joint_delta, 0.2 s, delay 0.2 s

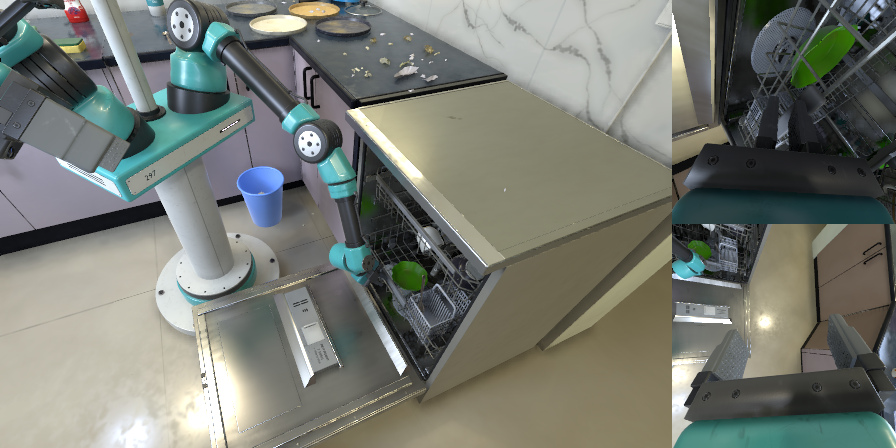R joints 14 5 111 40 28 55, 538 -383 935, 69 37 -62, 72 -42 55, 94. L joints 4 111 42 63 -41 -108, 689 165 151, 56 40 -73, 23 77 60, 16. Camera 881 -514 1128, -34 61 -72, 86 50 2

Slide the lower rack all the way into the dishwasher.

L504499483492500499503
